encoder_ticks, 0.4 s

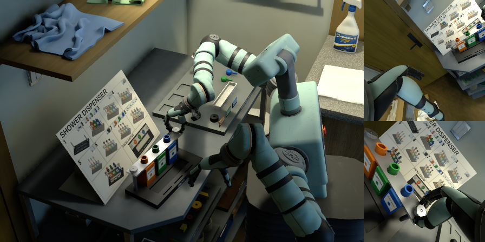R joints 109 53 -75 125 108 -119 147, 475 -70 123, 0 0 -100, 98 -20 0, 28, tips 12 19 104, 20 59 105, 5 60 105. L joints 130 132 -62 128 156 -120 72, 301 384 315, 0 0 -100, -100 0 0, 81, tips 13 10 103, 18 -89 104, 3 -90 105. Torso joints 159. Base. Camera 203 1410 1329, 13 -78 -61, -99 -15 -2
3290,2649,1196,3471,3277,693,3716,28,12,19,104,20,59,105,5,60,105,3527,3544,1344,3504,3822,683,2869,81,13,10,103,18,-89,104,3,-90,105,159,0,0,2048

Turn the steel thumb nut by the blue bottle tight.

3104,2704,1387,3500,3152,855,3245,29,13,19,104,20,60,105,5,60,105,3527,3543,1344,3505,3822,683,2871,81,13,10,103,18,-89,104,3,-90,105,159,0,0,2048
